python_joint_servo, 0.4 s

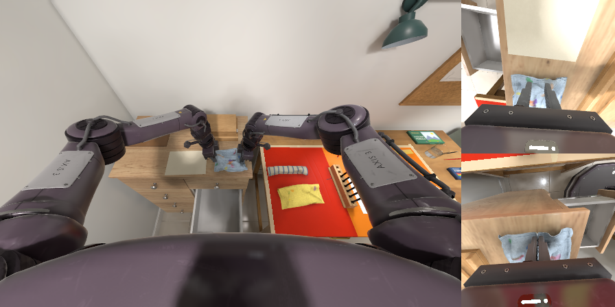R joints 80 9 -124 57 -45 16 55, 560 -60 915, 0 19 -98, -100 -1 0, 2. L joints 74 20 -101 63 -61 1 46, 553 83 948, 1 -18 -98, 100 6 -1, 26. Torso joints 919. Base. Head 0 56. Camera 128 0 1618, 56 0 -83, 0 -100 0
right.servo_j([1.397, 0.163, -2.172, 0.989, -0.784, 0.283, 0.964])
right.gripper.move(0.002)
left.servo_j([1.285, 0.350, -1.755, 1.099, -1.065, 0.016, 0.805])
left.gripper.move(0.026)
torso.move(0.919)
base.move(0.000, 0.000, 0.000)
head.move(0.000, 0.977)

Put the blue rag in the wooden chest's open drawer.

right.servo_j([1.391, 0.159, -2.175, 0.981, -0.781, 0.283, 0.962])
left.servo_j([1.268, 0.310, -1.769, 1.045, -1.041, 0.022, 0.771])
head.move(-0.003, 0.977)
